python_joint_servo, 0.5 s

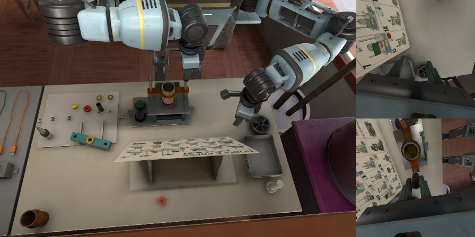R joints 140 17 -93 116 -66 83 7, 341 -12 262, 0 0 -100, -100 -1 0, 20. L joints 127 42 -106 112 96 -79 -47, 459 183 143, 0 0 -100, -91 42 0, 54. Torso joints 428. Base. Camera 808 -98 866, -44 6 -90, 7 100 4
right.servo_j([2.439, 0.295, -1.624, 2.031, -1.152, 1.454, 0.121])
right.gripper.move(0.020)
left.servo_j([2.217, 0.735, -1.855, 1.961, 1.674, -1.382, -0.812])
left.gripper.move(0.054)
torso.move(0.428)
base.move(0.000, 0.000, 0.000)

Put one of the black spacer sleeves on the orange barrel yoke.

right.servo_j([2.394, 0.286, -1.689, 2.067, -1.228, 1.389, 0.149])
right.gripper.move(0.001)
left.servo_j([2.216, 0.735, -1.856, 1.961, 1.673, -1.381, -0.812])
